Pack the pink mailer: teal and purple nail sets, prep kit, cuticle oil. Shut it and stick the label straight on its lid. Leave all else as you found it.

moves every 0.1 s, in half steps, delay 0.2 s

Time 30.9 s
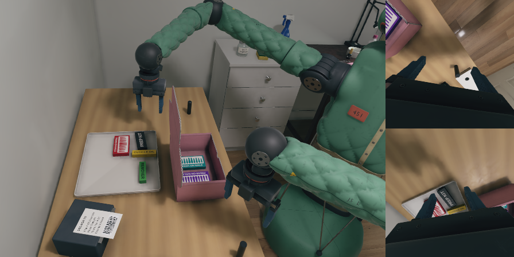C538 R468651462501600500600499498068e530582572 L545651357500600500574500433110e662613312

R493552463498470501500
R498546484500478500500
R502528496500488500500
R503510500e488514484
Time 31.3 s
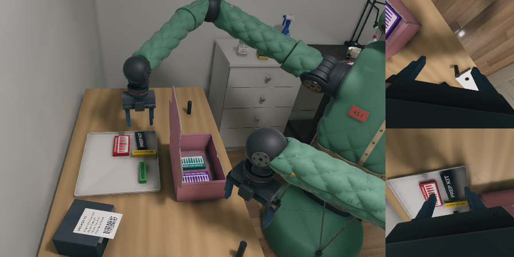C538 R462659449500600500597500523068e525577557 L545651357500600500574500433110e662613312

Re490510487
hold
hold
hold
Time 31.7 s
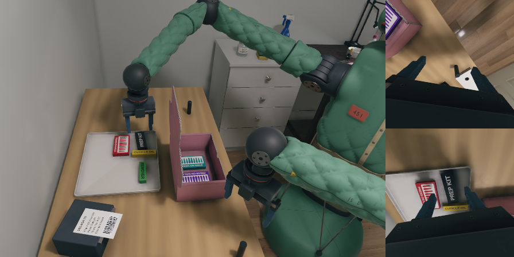C538 R462663448500600500596500529068e523579556 L545651357500600500574500433110e662612311

hold
R503494500
hold
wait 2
R504506502500500500480
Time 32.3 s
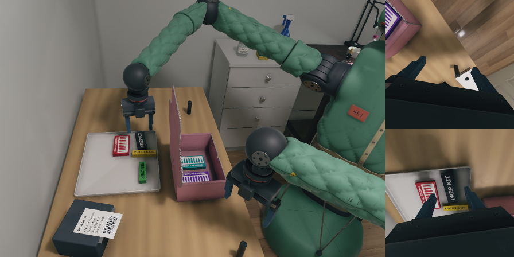C538 R462663448500600500596500529068e523579556 L545651357500600500574500433110e662613311

R506518501
R504526499498502501500
R504524499
R503526500500502500500
R503526500
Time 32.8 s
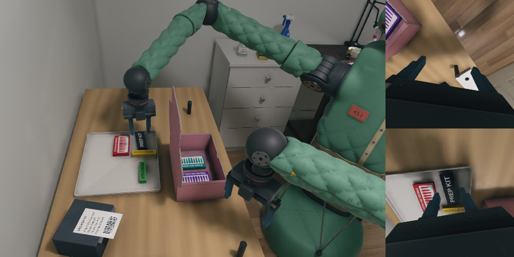C538 R462667448500600500596500528048e523580556 L545651357500600500574500433110e662613312

R503526500
R503524500
R503514500
hold
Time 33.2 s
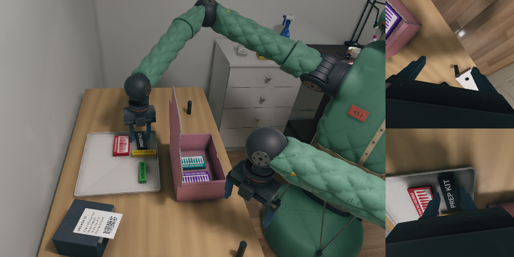C538 R462673448500600500596500527048e522581555 L545651357500600500574500433110e662613312

hold
hold
hold
R503494500501500502497
R503496500501500502497
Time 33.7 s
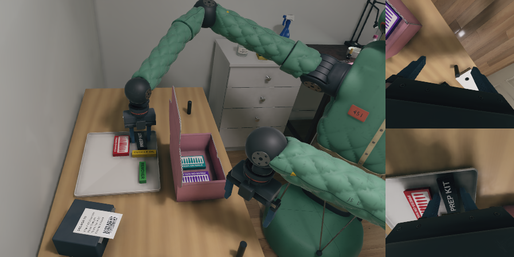C538 R462676448500600500596500527048e522582555 L545651357500600500574500433110e662612311

R503496500500500500497
hold
R504494502500500500497
hold
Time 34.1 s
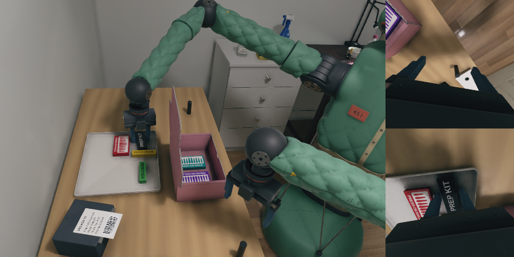C538 R462676448500600500596500527042e522581554 L545651357500600500574500433110e662613311

R503496500500500500497
hold
R503496500500500500497
hold
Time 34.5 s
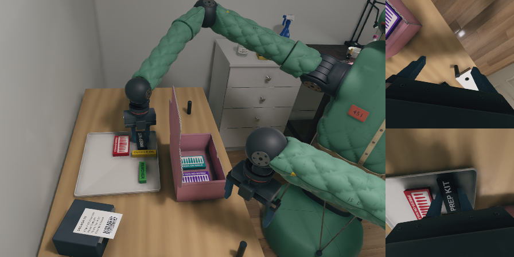C538 R462676448500600500596500527036e522581555 L545651357500600500574500433110e662613311

R503496500500500500497
hold
R503492500500500500497
R503476500500500500497
R503456500498502501497
R503430500500512503497
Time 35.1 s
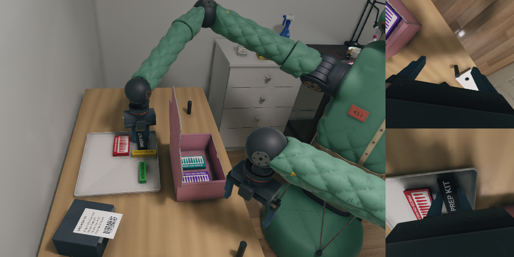C538 R462675448500600500596500527034e522581554 L545651357500600500574500433110e662613311

R504412505501522502497
R506404518500530500497
R507412540500536500497
R511442572502536499497
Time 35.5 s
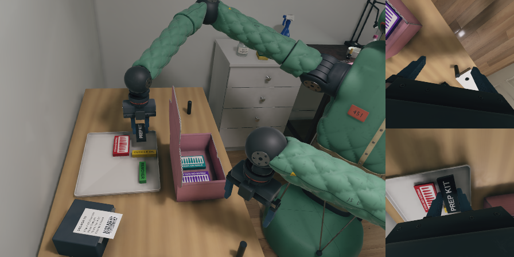C538 R462663448499600500598501519034e524578557 L545651357500600500574500433110e662612311

R516470595502536499497
R532492603500536500497e524574589
R553496595500538500497e528598594
R579500569500536500497
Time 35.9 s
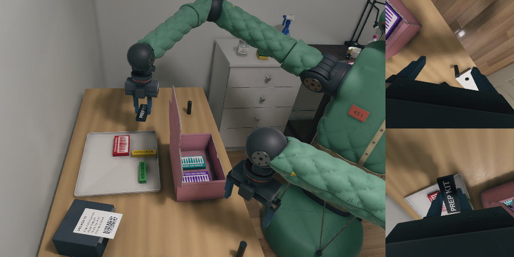C538 R464650462500600500600500493034e529581571 L545651357500600500574500433110e662613312

R598498544502536499497
R610498523502534499497
R613498511502534499497
R606500491502536499497
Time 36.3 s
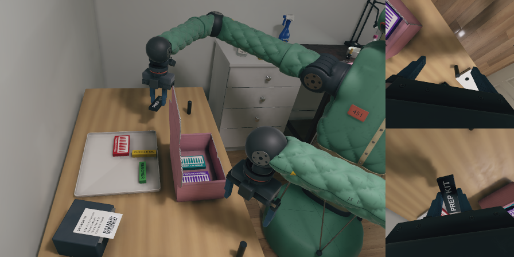C538 R479650477499600499594500467034e536606590 L545651357500600500574500433110e662613311

R592498469502538499497
R573498443502536499497
R554498425500534497497e481342454
R537496415499532498497e479334431
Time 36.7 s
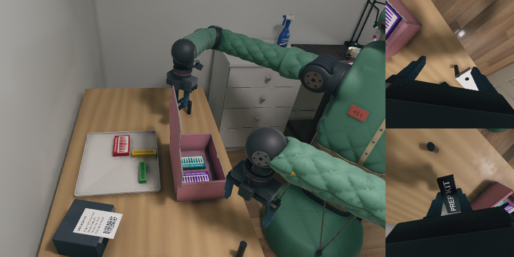C538 R500651475499600500582501443034e537619593 L545651357500600500574500433110e662613311

R523498408499530498497e476340408
R516496401500528500497e473358390
R516498391498530501497e473376373
R518500387497530500497
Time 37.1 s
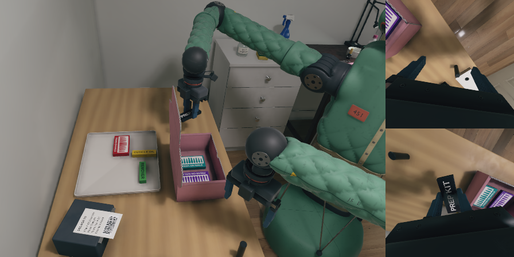C538 R508651458500600500566500425034e534587582 L545651357500600500574500433110e662613312

R518498384497532500497
R518498387498532501500
R520498386498532501500
R519498388497530500500
